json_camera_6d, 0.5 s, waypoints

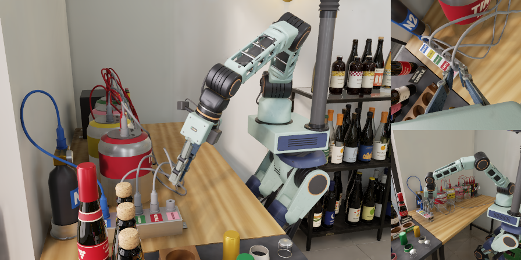R -45 119 987, -41 85 35, 42 -17 89, 16. Base. Camera 551, 0 -96 -29
{"arm": {"position": [-0.045, 0.119, 0.987], "rotation": [-0.813, -0.507, 0.285, 0.416, -0.165, 0.894], "gripper": 0.016}, "base": [0.000, 0.000, 0.000]}

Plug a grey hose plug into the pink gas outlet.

{"arm": {"position": [-0.055, 0.136, 0.990], "rotation": [-0.729, -0.684, 0.038, 0.305, -0.275, 0.912], "gripper": 0.000}, "base": [0.000, 0.000, 0.000]}
